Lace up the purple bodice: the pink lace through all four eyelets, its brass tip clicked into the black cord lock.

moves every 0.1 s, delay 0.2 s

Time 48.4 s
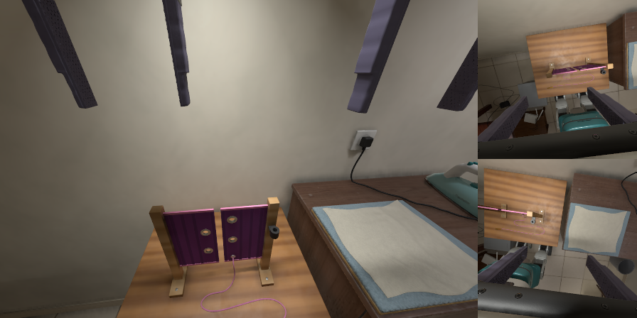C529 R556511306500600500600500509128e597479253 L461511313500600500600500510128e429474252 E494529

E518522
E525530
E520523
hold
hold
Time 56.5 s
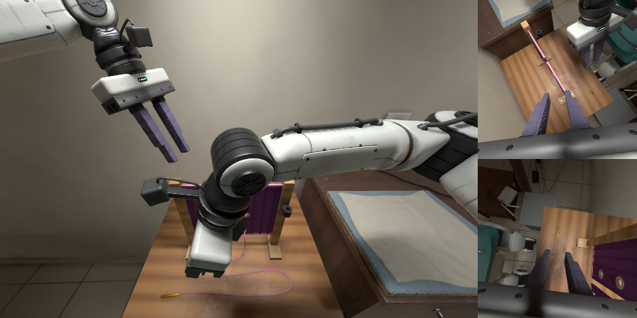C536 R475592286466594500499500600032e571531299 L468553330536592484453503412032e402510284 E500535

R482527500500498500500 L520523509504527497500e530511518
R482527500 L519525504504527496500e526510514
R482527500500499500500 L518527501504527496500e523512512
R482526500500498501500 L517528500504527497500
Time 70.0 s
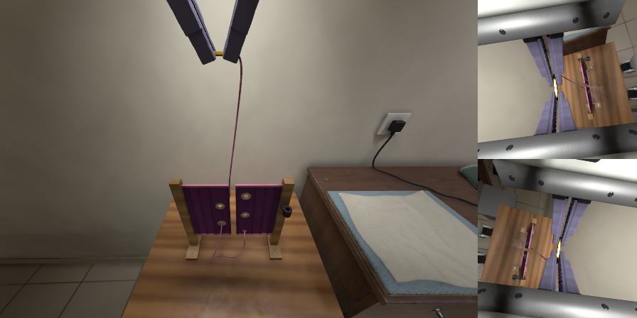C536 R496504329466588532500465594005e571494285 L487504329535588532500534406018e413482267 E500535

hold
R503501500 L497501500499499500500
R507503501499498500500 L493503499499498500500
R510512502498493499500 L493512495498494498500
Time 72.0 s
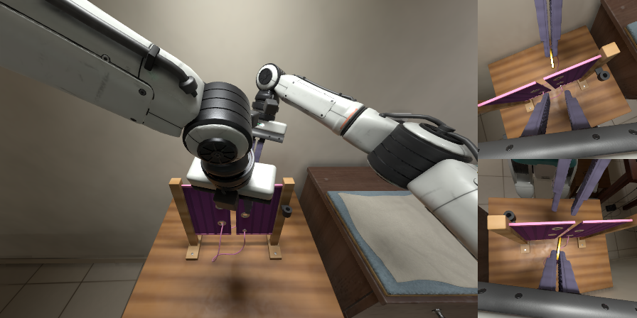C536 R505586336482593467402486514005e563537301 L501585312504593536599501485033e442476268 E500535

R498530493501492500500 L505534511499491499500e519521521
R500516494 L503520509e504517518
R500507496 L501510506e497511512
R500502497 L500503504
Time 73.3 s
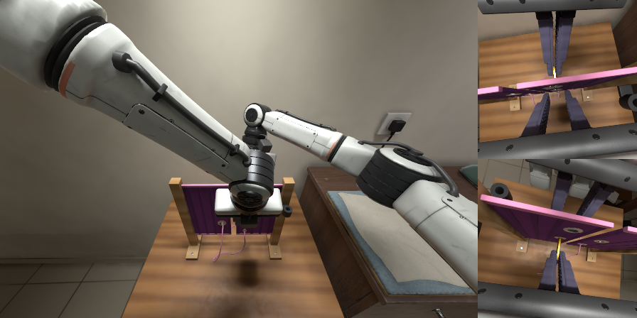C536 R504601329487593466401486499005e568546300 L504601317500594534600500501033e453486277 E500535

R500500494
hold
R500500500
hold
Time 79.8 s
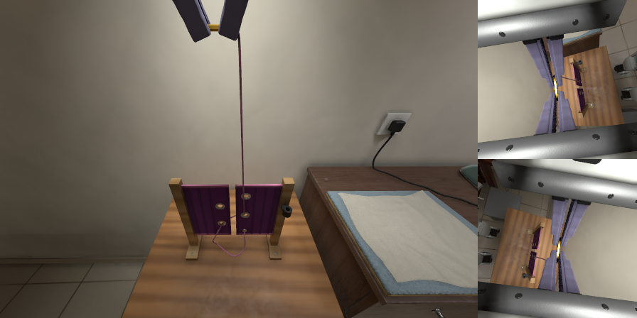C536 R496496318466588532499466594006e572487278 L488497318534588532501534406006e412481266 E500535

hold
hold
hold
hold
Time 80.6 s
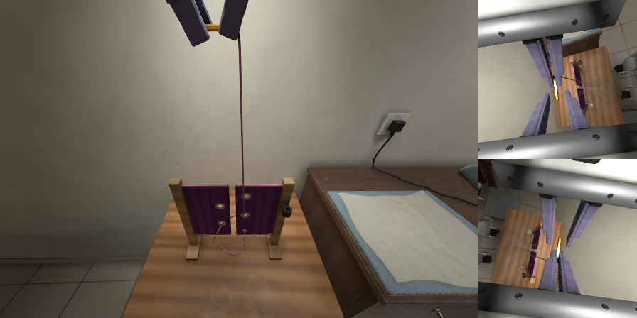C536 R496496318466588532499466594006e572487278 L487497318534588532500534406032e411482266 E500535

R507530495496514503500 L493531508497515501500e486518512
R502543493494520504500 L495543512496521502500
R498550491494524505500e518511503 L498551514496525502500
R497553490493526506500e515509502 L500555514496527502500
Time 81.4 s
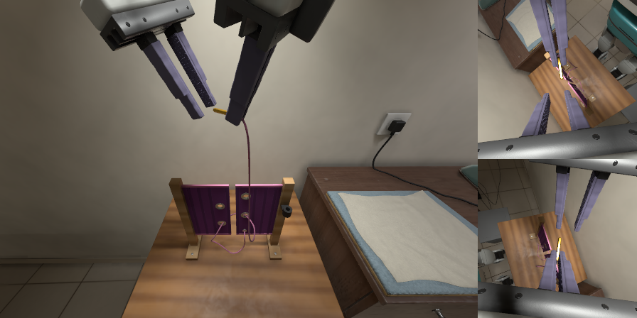C536 R497530312474589537553482582006e585496281 L484531327539592500446523419032e407503284 E500535

R495553490493526505500 L500554511497527502500e520524520
R493553492494527504500 L501553507498527502500e520526518
R490553494494527504500 L503553502499527502500e520525516
R487552496495527503500 L505552497500527502500e519523513
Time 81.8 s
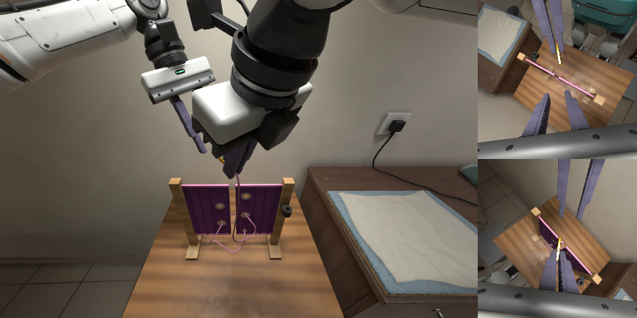C536 R495554307482591537583494556006e581498285 L484555332532593479417517447032e415515293 E500535

R486551498496527502500 L506550494501526501500e516523511
R486549500497525501500 L506548491501523500500e512522509
R488543502497520501500 L505543490501519500500e506520505
R492534505498513501500 L503533490501512501500e502515503
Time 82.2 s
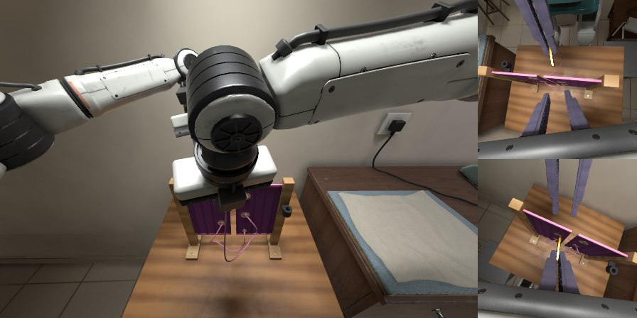C536 R490577306494593535598499518006e565502291 L486578330519593468402514484032e422526298 E500535

R496524507499507501500 L501522491500505501500e498510501
R498513506 L501512493500501500500e496505500
R499505504 L500506496
R500501502500500500500 L500502498
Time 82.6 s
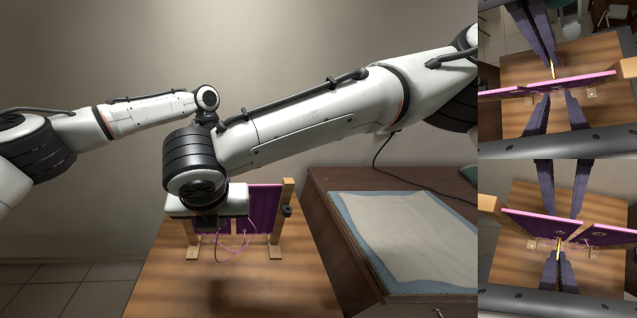C536 R487591308500594533600500501006e559507293 L487591326513593466401513499032e422531298 E500535

L500500499
hold
hold
hold
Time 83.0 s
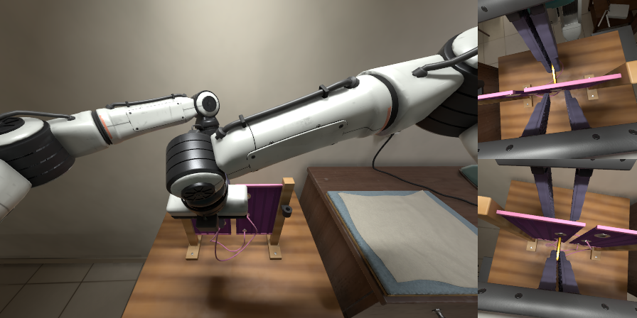C536 R487592309500594533600500501006e559507294 L487592325513593466401514499032e422531298 E500535

hold
hold
hold
R500499504
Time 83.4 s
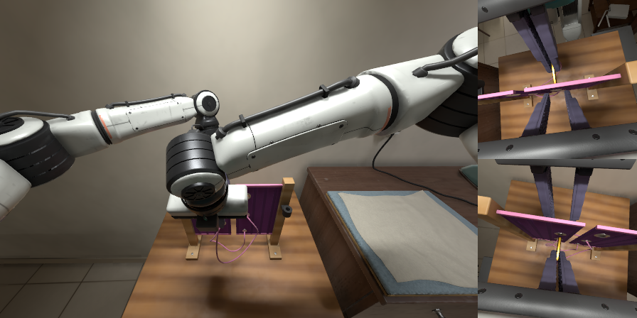C536 R487591309500594533600500501006e559507294 L487592325513593466401514499032e422531298 E500535

R500499508 L500499500500501499500
R500500512
R500501515
R500500514
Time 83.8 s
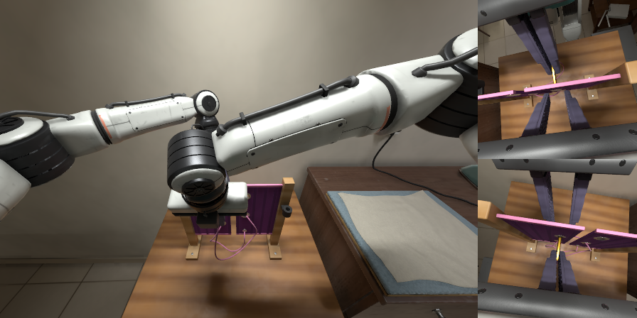C536 R487591311500594533600500501006e559508294 L487592325514593466401514500032e422531298 E500535

R500500511
R500500506
hold
hold
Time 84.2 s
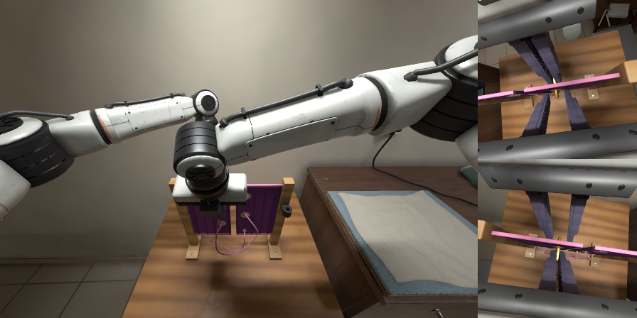C536 R487591317500594533600500501006e560509295 L487592325514593466401514500032e422531298 E500535

hold
hold
hold
hold
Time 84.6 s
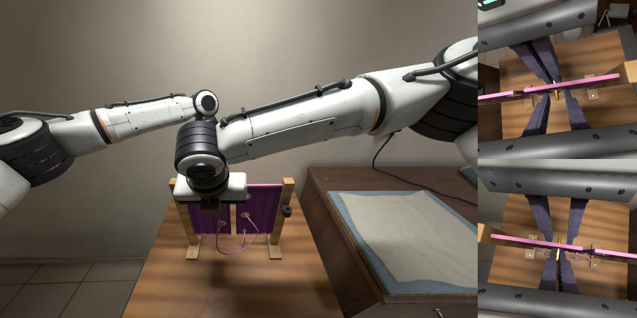C536 R487591317500594533600500501006e560509295 L487592325514593466401514500032e421531298 E500535

hold
hold
L500500500500500500468
hold
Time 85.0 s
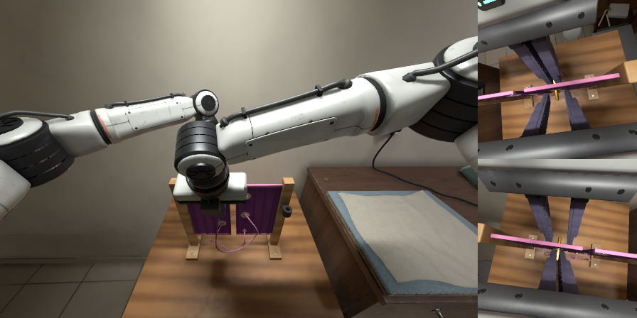C536 R487591317500594533600500501006e560509295 L487592325514593466401514500032e421531298 E500535

hold
hold
hold
hold
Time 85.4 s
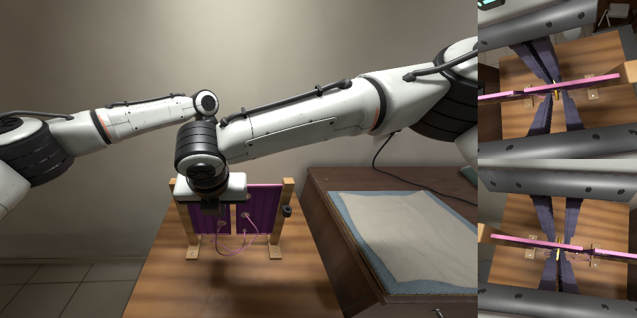C536 R487591317500594533600500501006e560509295 L487592325514593466401515500006e422531298 E500535

R501500500500500500526
hold
hold
R500500500
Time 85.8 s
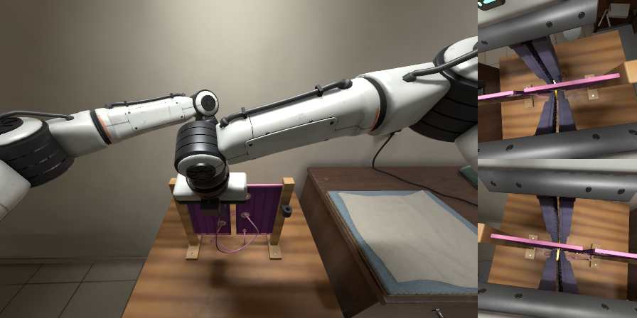C536 R487591317499594533600500501006e560509295 L487592325514593466401515500005e421531298 E500535

hold
hold
R500499499 L500500502
R500497498 L500500506
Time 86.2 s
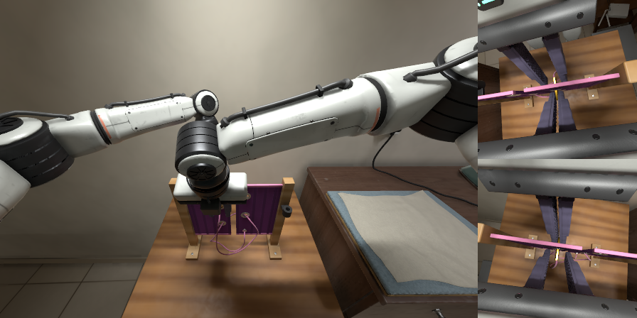C536 R487591317500594533600500501032e560509295 L487592325514593466401514500005e421531298 E500535

R500494497 L500500511
R500490495 L501500517
R501485493500498499500e502489495 L500499519
R504480493501495499500e508486493 L500497518
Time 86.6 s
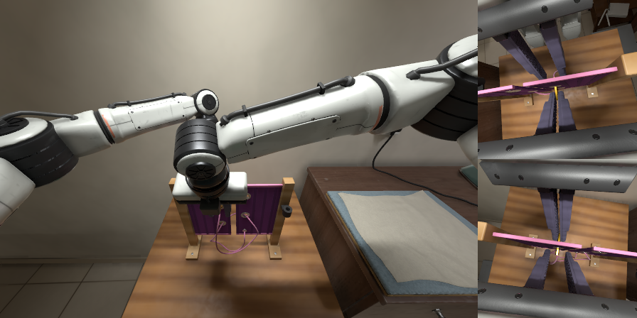C536 R487589316500594533600500501032e560508294 L487592329514593466401515500005e425532299 E500535

R509473492502490500500 L500491515501498501500
R515465492503483500500 L500480511501493501500
R520460493503478499500 L499466507500487500500
R521457493504476498500 L498454504500481499500e489476495
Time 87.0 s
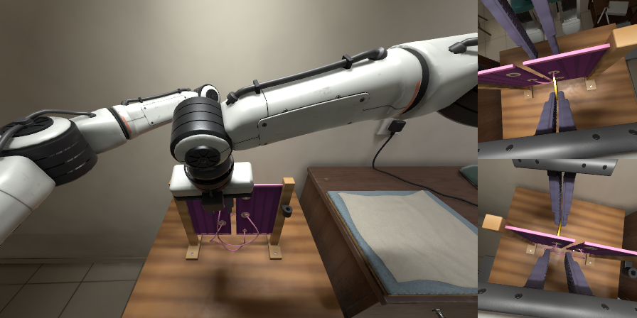C536 R490579312496593535599500512032e569502290 L487588336514593466401514497005e431530300 E500535

R519456495504475498500 L498448501500476499500e483472492
R516456499504475497500 L499447498500474499500e480474490
R512457505505475496500 L501450496501473498500e476475488
R506457511506475495500 L502453495503473498500e474476485
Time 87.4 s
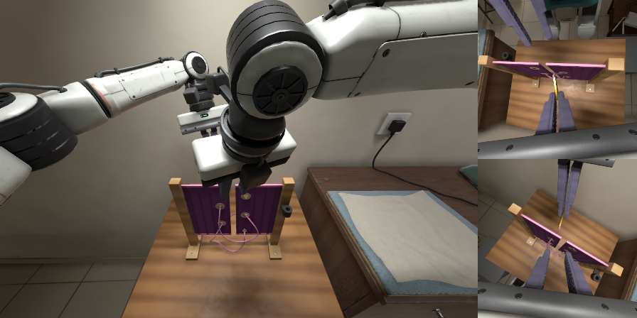C536 R498560310484591538588496548032e586499284 L486568338525593473407515467005e424519296 E500535

R503458515506476494500 L502455493503473497500e474477483
R502458517506476494500 L502455493503472497500
R502458518506476494500 L502456494504472497500
R502458517506476494500 L502456493504473497500
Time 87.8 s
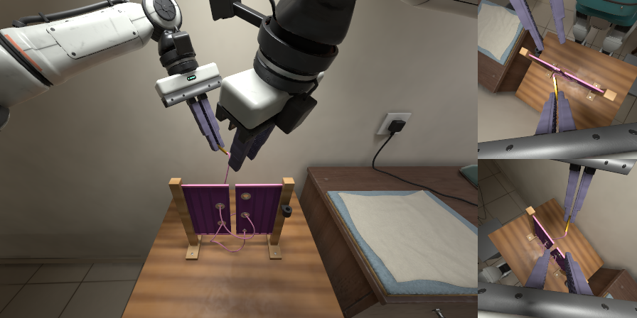C536 R501541315476590538563485576032e590498282 L487547335536593490429521433005e413508289 E500535

R501458517506475495500e492493499 L501456493504473497500e491473479
R501458517506475495500 L501455493503473498500e496471477
R501460516507477495500 L500457493503473498500e500472479
R498466514506480495500 L500460494504475498500e502475480
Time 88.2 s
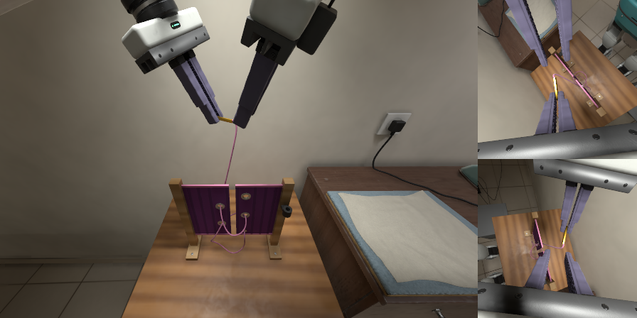C536 R502522323470589535530474592032e586496281 L488527332539591512463528411005e408497280 E500535

R493476512505484496500 L500467495503480498500e504480483
R488488508503491498500 L500477497502486498500
R486496505502496499500 L500487499501492499500
R488501503
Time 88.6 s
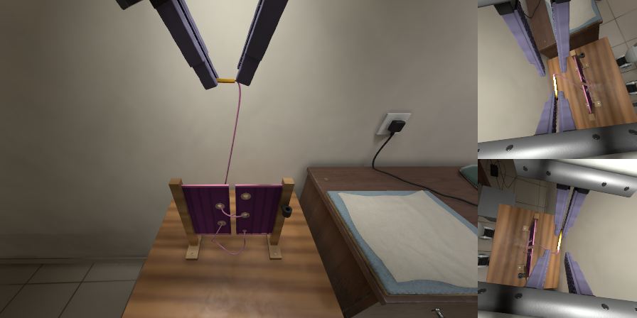C536 R500509328466588532502467594032e578493282 L488511329535589530496533406005e410488273 E500535

R493502501
R497501501
L500500500
hold
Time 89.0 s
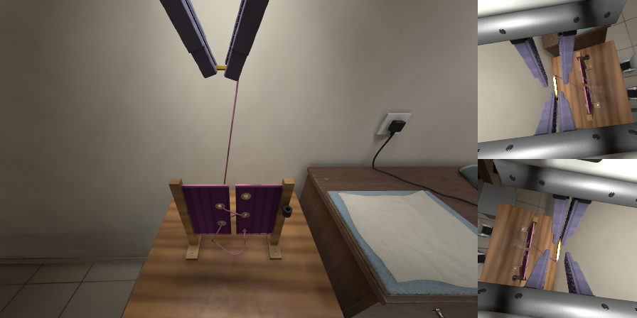C536 R496509329466588532499465594032e575493283 L488509329534588532500534406005e410487272 E500535

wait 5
R500500500500500500468
hold
hold
hold
hold
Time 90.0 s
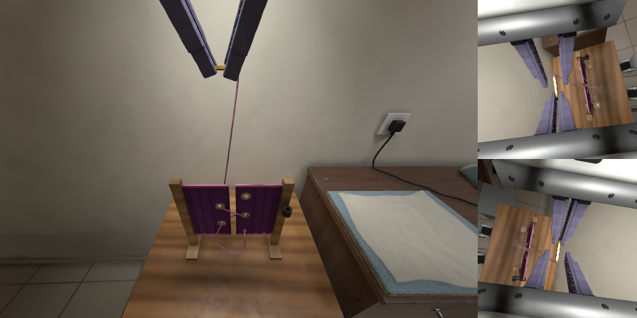C536 R496509329466588532500465594025e575493283 L488509329534589532500534406005e410487272 E500535

R500500500
hold
hold
L500500500500500500527
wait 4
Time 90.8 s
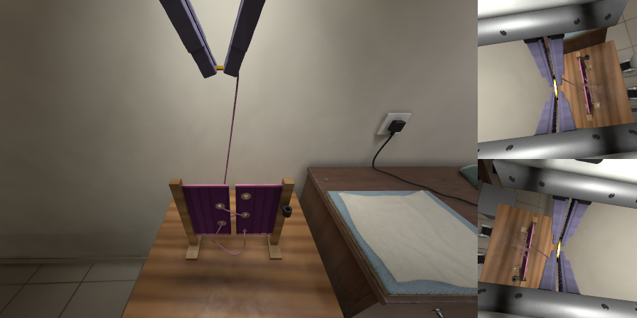C536 R496509329466588532500465594005e575493283 L488509329534588532500534406005e410487272 E500535

hold
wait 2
R502500500 L498501500500499500500
R505501500500499500500 L495501499
R509506501499496500500 L493505497499496499500
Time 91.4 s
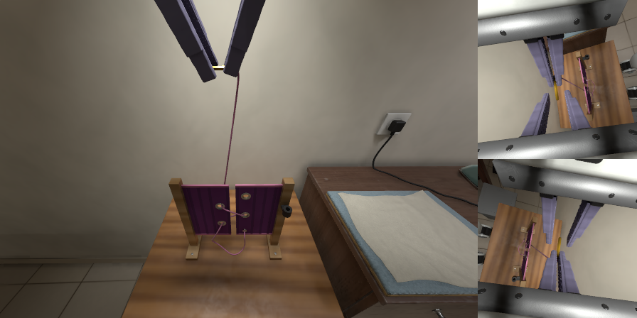C536 R496509329466588532500465594005e575493283 L487509329534589532500534406032e410487272 E500535

R511513502498490499500 L494512493498490498500
R511521504497484498500 L498520490496484497500
R509529506496478498500 L505527486494479495500e491498491
R507533506495474498500 L510532483494475494500
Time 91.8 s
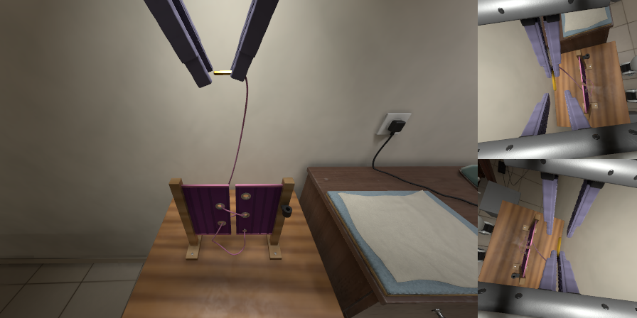C536 R500513330463589527489467594005e580498285 L485513327532588534512532406032e405488270 E500535

R507534506495473498500 L510534481494474495500
R507535506495473497500 L510534481493474495500
R507535506495473497500e489518511 L511534482493473494500
R507535506496473497500e486515510 L511534482493473494500
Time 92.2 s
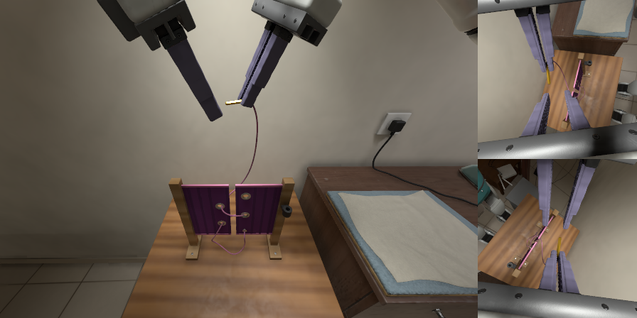C536 R503527332460591505453475584005e579509292 L489527319526589537548521415032e404486267 E500535

R508535506496473498500e482516510 L511535482493473494500e513489495
R506537506497473498500 L512537485494473494500e518489497
R503542505498473498500 L513540490494473495500e525490502
R499546503500472497500 L513543497495473497500e534491507
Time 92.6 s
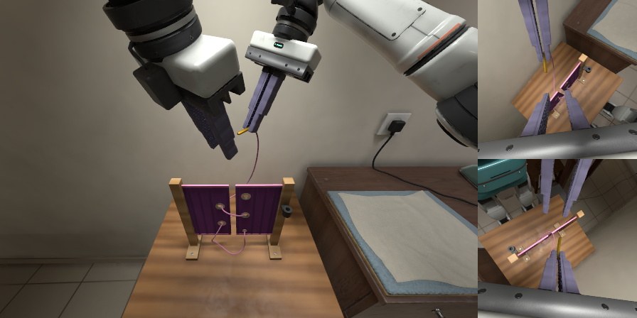C536 R506543335466592482422482559005e571516296 L494543312519591537580508440032e411481265 E500535

R496550502501472498500 L515547503496473498500e542494511
R494551501501474499500 L515549507496474498500e545499514
R495548500501477499500 L513547509497477499500e544504515
R496540497502483499500 L510542510498482499500e536508514
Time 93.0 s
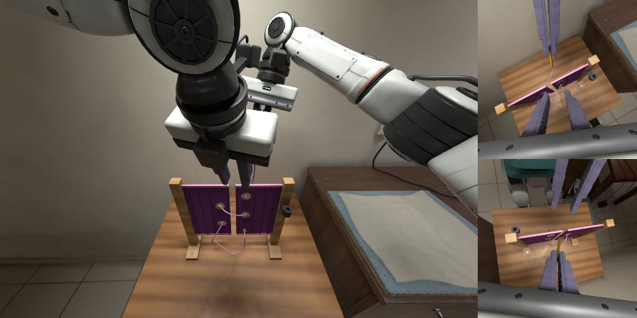C536 R505564336479593469404486522005e561525299 L500563311507593536597502477032e428478269 E500535

R497529494501490500500 L507533510499489499500e524509513
R499518494501495500500 L504522509500495499500e513508510
R500509495 L501512507e505505506
R500503497 L500504504
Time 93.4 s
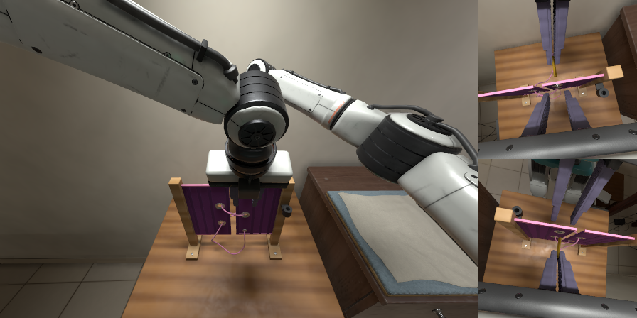C536 R504580334487593466401486500005e560532300 L504580315499594534600501500032e440482275 E500535

R500500499 L500501502500500500500
hold
hold
hold
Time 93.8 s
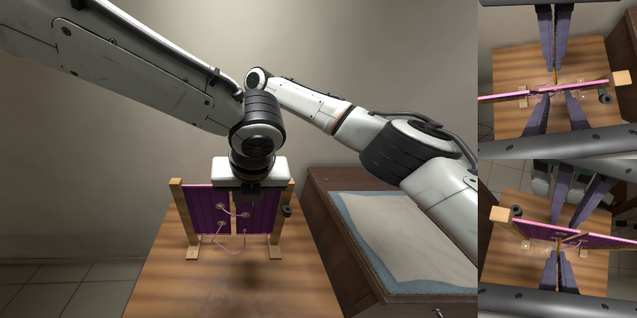C536 R504581333488594467401486499005e561533301 L504582317499594534600500501032e441483276 E500535

R500499496 L500499499
R500499492500501501500
R500500487e514499500 L500499499500501500500
R500500485e514494499
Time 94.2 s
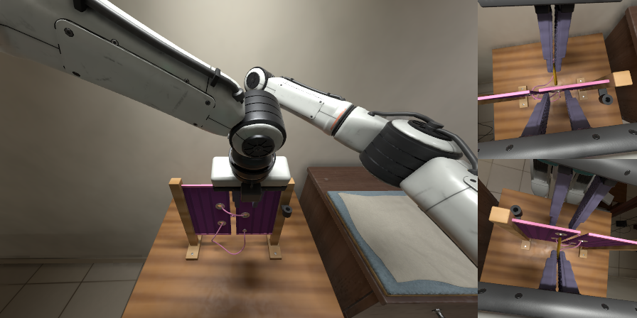C536 R504581332487594467401486499005e564533300 L504582317499594534600500501032e441483276 E500535

R500499485499500500500
R500499488
hold
R500501498
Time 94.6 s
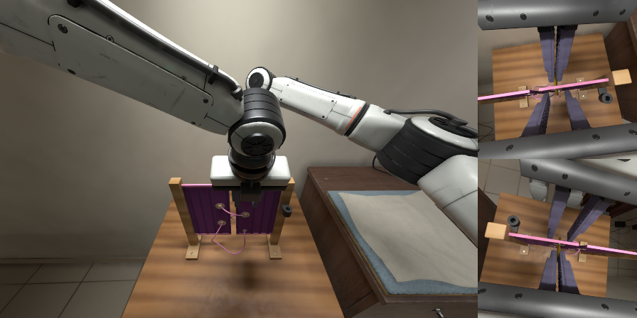C536 R504581326487593467401486500005e569532300 L504581317500594534600500500032e440483276 E500535

hold
R500500500
hold
hold
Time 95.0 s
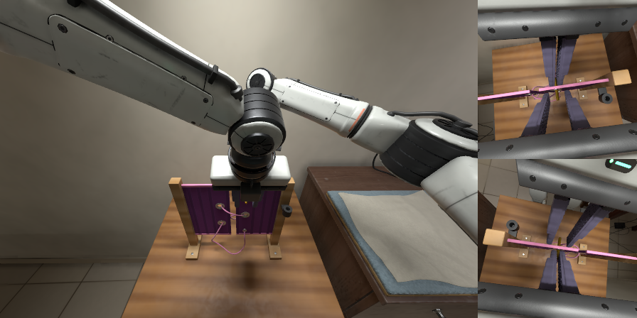C536 R504581325486593467401486500005e570532300 L504581317500594534600500500032e440483276 E500535

hold
hold
L500500500500500500468
hold
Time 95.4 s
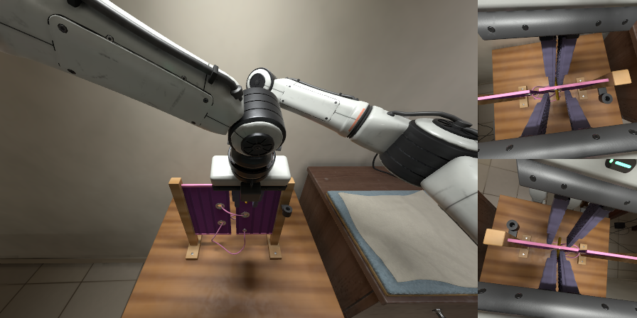C536 R504581325486593467401486500005e569532300 L504581317500594534600500500032e440483276 E500535

hold
hold
hold
hold
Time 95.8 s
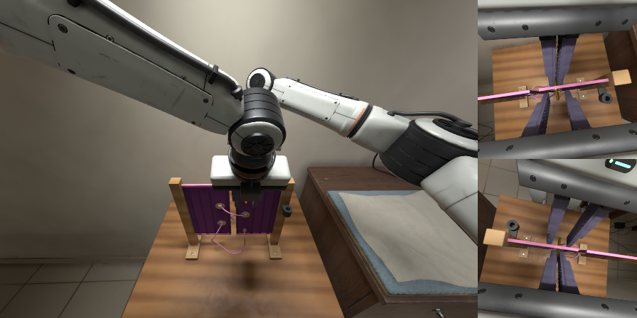C536 R504581325486593467401486500005e569532300 L504581317500594534600500500022e440483276 E500535

R500500500500500500527
hold
hold
hold
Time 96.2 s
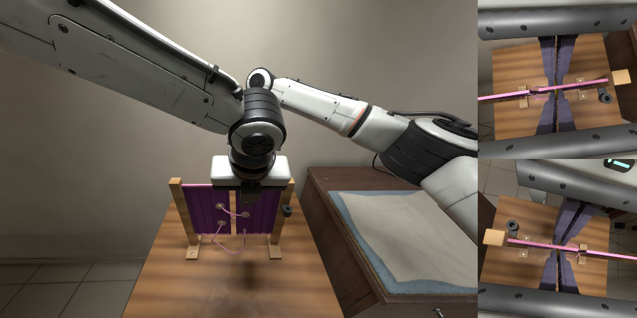C536 R504581325487593467401486500005e569532300 L504581317500594534600500500005e440483276 E500535

hold
hold
hold
R500498501 L500500496
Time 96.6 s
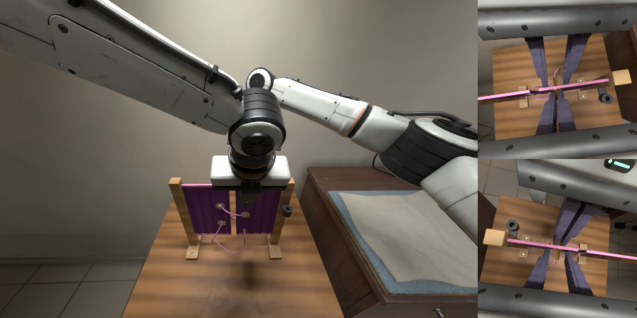C536 R504581325487593467401486500032e569532300 L504581317500594534600500500005e440483276 E500535

R500496503 L500500491
R500491505 L500500485
R500487506 L500500481
R502481508500504500500 L500498481
